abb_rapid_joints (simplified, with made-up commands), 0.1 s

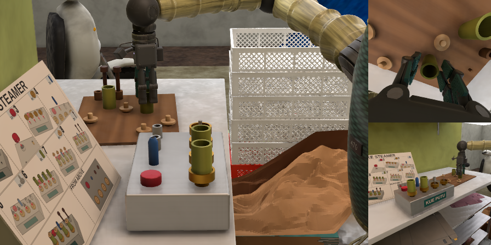R joints 143 78 43 116 -80 -91 31, 590 -493 61, 0 0 -100, 4 -100 0, 51. Torso joints 466. Camera 732 1112 581, -14 -92 -35, -99 16 -2
MoveAbsJ [142.7,78.3,43.0,115.8,-79.6,-90.8,31.2], v10, fine, tool0;
g_MoveTo 51.0;
Set_torso [466.4];

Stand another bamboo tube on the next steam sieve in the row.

MoveAbsJ [142.7,78.2,43.0,115.8,-79.5,-90.8,31.2], v10, fine, tool0;
g_MoveTo 32.0;
